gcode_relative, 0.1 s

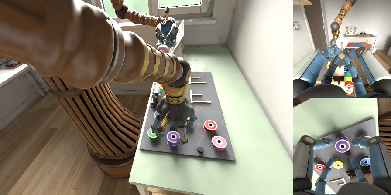R 485 -343 104, 1 0 -100, -37 93 0, 84, tips 0 -52 179, 51 0 179, 0 52 178, -51 0 178. L 441 35 336, -5 -100 0, -71 4 71, 16, tips 0 17 179, 19 0 179, 0 -19 179, -18 0 179. Base. Camera 470 -690 602, -17 73 -66, 99 13 -11

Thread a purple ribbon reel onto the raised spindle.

T1 G91 G1 X-0.9 Y0.2 Z-9.0 A0.0 B0.0 C0.0 S77.3
T1 M100 (thumb) 0.0 2.0 0.0
T1 M100 (index) -3.0 0.0 0.0
T1 M100 (middle) 0.0 -2.0 0.0
T1 M100 (ring) 2.0 0.0 0.0
T2 G91 G1 X0.0 Y0.0 Z0.0 A0.0 B0.0 C0.0 S0.8
